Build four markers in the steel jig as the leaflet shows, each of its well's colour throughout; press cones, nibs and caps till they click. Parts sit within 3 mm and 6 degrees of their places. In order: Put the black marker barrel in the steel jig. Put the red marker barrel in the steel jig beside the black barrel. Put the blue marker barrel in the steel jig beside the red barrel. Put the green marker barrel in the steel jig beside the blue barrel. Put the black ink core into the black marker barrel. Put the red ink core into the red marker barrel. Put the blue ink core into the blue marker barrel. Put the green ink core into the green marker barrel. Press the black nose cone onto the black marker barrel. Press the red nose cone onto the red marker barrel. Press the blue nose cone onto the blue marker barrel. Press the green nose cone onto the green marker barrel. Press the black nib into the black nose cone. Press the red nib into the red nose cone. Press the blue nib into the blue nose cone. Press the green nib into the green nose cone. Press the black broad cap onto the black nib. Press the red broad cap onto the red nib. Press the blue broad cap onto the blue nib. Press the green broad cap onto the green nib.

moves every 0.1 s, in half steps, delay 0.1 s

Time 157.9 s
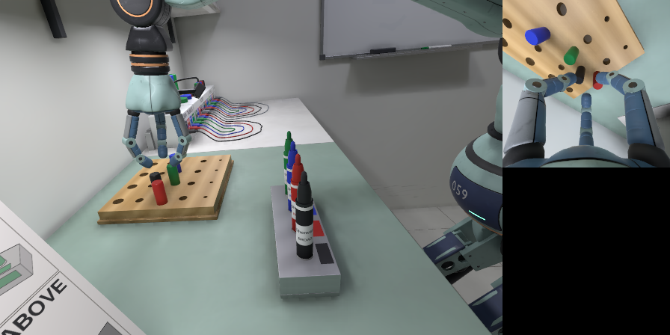C525 R452544367487599500522503403036t500474646i523513647m478513647e547468371

R478518504
R494510501501500502500
R500504500
hold
hold
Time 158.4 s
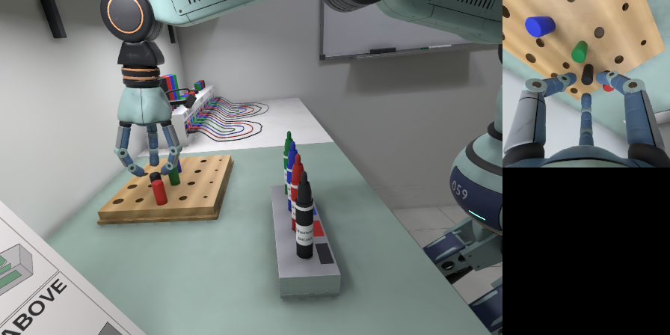C525 R448548368486599500523504403036t500474646i523513647m478513647e543478371

hold
hold
R500514500t500504501i495498500m505497500
R500528500
R500530500t500505500i495497500m505497500
R500520500t500506500i495497500m505497500
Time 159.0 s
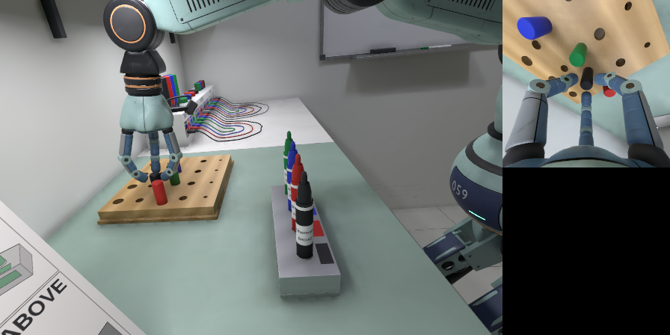C525 R448552368486599500523504403028t500478647i519511647m482511647e543479371

R500510500t500506500i495497500m505497500
Rt500506500i495497500m505497500
R500500500t500502499i499499499m502499499
Rt500504498i495497497m505497497
Rt500507496i491494494m510494494
